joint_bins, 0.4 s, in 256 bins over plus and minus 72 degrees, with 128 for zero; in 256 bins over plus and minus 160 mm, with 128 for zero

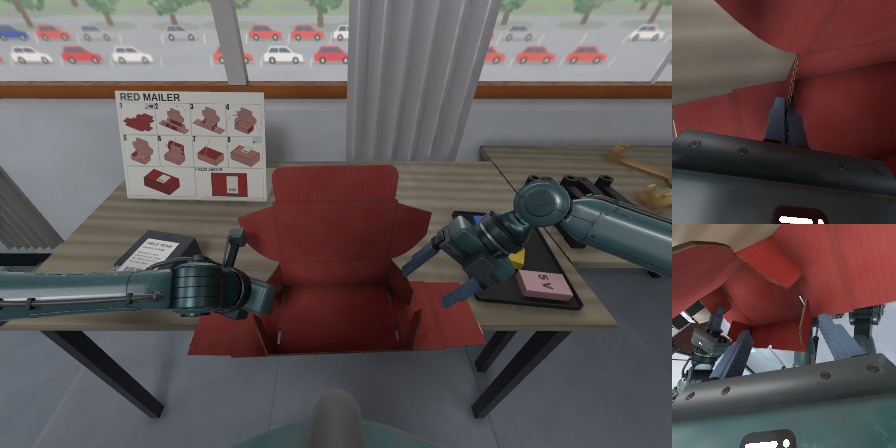R joints 64 58 -73 105 105 -65 53, 430 -160 117, -5 59 -80, -28 -78 -56, 84. L joints 72 50 -102 119 31 -54 69, 467 134 46, 55 -23 -80, -37 -93 1, 2. Torso joints 318. Base. Head 0 41. Camera 113 0 534, 75 0 -66, 0 -100 0

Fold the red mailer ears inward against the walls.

110 127 136 110 176 126 143 194 128 128 128 128 128 128 128 0 128 128 128 128 128 128
